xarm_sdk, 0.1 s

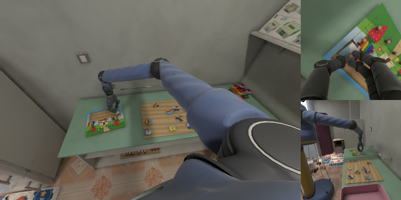R 896 -120 65, 0 -1 -100, -54 84 -1, 0, tips 0 -13 175, 15 12 178, -15 3 175. Base. Head -31 45. Camera 130 -46 901, 60 -36 -71, -51 -86 0
arm.set_servo_cartesian([895.8, -120.2, 65.3, -179.6, -0.1, -147.5])
arm.set_gripper_position(0)
arm.move_thumb(0.0, -13.2, 175.5)
arm.move_index(15.2, 12.1, 178.0)
arm.move_middle(-15.2, 2.5, 175.2)
base.move(0.0, 0.0, 0.0)
head.move(-30.8, 45.0)

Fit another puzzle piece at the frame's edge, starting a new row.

arm.set_servo_cartesian([896.4, -121.0, 62.2, -179.7, -0.2, -148.0])
arm.move_thumb(0.0, -6.6, 172.8)
arm.move_index(15.2, 3.0, 174.7)
arm.move_middle(-15.2, 3.0, 175.2)
